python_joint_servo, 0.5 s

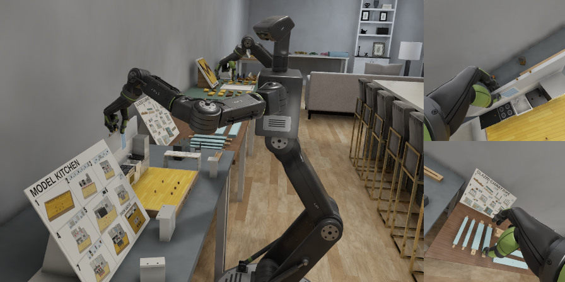R joints 115 106 -72 116 90 -95 18, 301 -498 318, 1 -1 -100, 98 -17 1, 68, tips 15 5 125, 24 88 126, 6 88 125, -10 40 66, -22 39 59. L joints 80 54 -63 87 70 -77 33, 586 308 209, -6 -10 -99, -100 -2 6, 3, tips 15 -37 125, 25 -55 126, 6 -56 125, -10 -43 56, -22 -42 51. Torso joints 452. Base. Camera 32 1686 598, 14 -95 -28, -99 -16 4
right.servo_j([2.006, 1.853, -1.256, 2.033, 1.564, -1.660, 0.319])
right.gripper.move(0.068)
right.move_thumb(0.015, 0.005, 0.125)
right.move_index(0.024, 0.088, 0.126)
right.move_middle(0.006, 0.088, 0.125)
right.move_ring(-0.010, 0.040, 0.066)
right.move_little(-0.022, 0.039, 0.059)
left.servo_j([1.397, 0.937, -1.094, 1.510, 1.217, -1.351, 0.575])
left.gripper.move(0.003)
left.move_thumb(0.015, -0.037, 0.125)
left.move_index(0.025, -0.055, 0.126)
left.move_middle(0.006, -0.056, 0.125)
left.move_ring(-0.010, -0.043, 0.056)
left.move_little(-0.022, -0.042, 0.051)
torso.move(0.452)
base.move(0.000, 0.000, 0.000)

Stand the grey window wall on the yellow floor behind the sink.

right.move_ring(-0.010, 0.040, 0.065)
right.move_little(-0.021, 0.039, 0.059)
left.servo_j([1.368, 0.971, -1.087, 1.572, 1.182, -1.298, 0.614])
left.gripper.move(0.000)
left.move_thumb(0.018, -0.054, 0.119)
left.move_index(0.022, -0.044, 0.121)
left.move_middle(0.006, -0.050, 0.122)
left.move_little(-0.021, -0.041, 0.052)
